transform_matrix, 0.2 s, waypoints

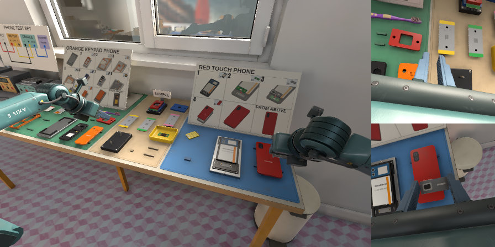R 553 -143 807, 63 0 -78, 0 -100 0, 53. L 578 512 797, 66 -8 -75, -12 -99 0, 17. Base. Head 17 35. Camera 114 26 1169, 79 24 -57, 29 -96 0
right matrix: 0.779 0.001 0.627 0.553 -0.001 -1.000 0.003 -0.143 0.627 -0.003 -0.779 0.807; gripper: 0.053
left matrix: 0.743 -0.120 0.658 0.578 -0.087 -0.993 -0.083 0.512 0.664 0.005 -0.748 0.797; gripper: 0.017
base: 0.000 0.000 0.000
head: 0.299 0.607

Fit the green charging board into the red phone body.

right gripper: 0.043
left matrix: 0.743 -0.119 0.658 0.577 -0.088 -0.993 -0.080 0.520 0.663 0.002 -0.749 0.796
head: 0.298 0.607
